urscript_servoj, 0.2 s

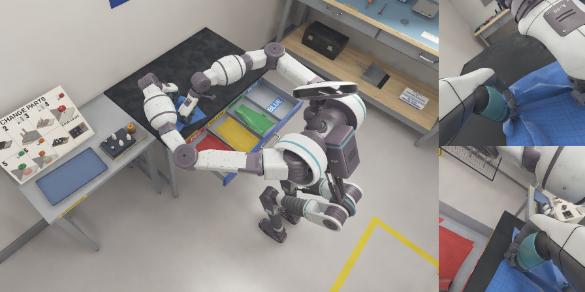R joints 127 13 -94 86 102 -50 -18, 726 246 841, 0 2 -100, 7 100 2, 0, tips 19 51 153, 30 61 154, 5 61 154. L joints 111 37 -61 66 104 -86 -63, 883 219 860, 0 0 -100, -2 100 0, 0, tips 25 -57 152, 30 -75 152, 6 -61 155. Torso joints 279. Base. Camera -5 928 2158, 31 -44 -84, -75 -66 7
servoj([2.2139, 0.2269, -1.6382, 1.4953, 1.7741, -0.8658, -0.3080]) # right
rq_move(255) # right
set_thumb([0.019, 0.051, 0.153]) # right
set_index([0.030, 0.061, 0.154]) # right
set_middle([0.005, 0.061, 0.154]) # right
servoj([1.9434, 0.6495, -1.0726, 1.1452, 1.8150, -1.4968, -1.1060]) # left
rq_move(255) # left
set_thumb([0.025, -0.057, 0.152]) # left
set_index([0.030, -0.075, 0.152]) # left
set_middle([0.006, -0.061, 0.155]) # left
set_torso([0.279])
set_base([0.000, 0.000, 0.0000])

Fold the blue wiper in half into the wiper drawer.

servoj([2.2147, 0.2262, -1.6379, 1.4951, 1.7738, -0.8689, -0.3054]) # right
set_thumb([0.025, 0.082, 0.140]) # right
set_index([0.028, 0.041, 0.145]) # right
set_middle([0.007, 0.052, 0.149]) # right
set_thumb([0.025, -0.082, 0.140]) # left
set_index([0.030, -0.064, 0.148]) # left
set_middle([0.007, -0.051, 0.150]) # left
set_base([0.000, 0.000, 0.0001])
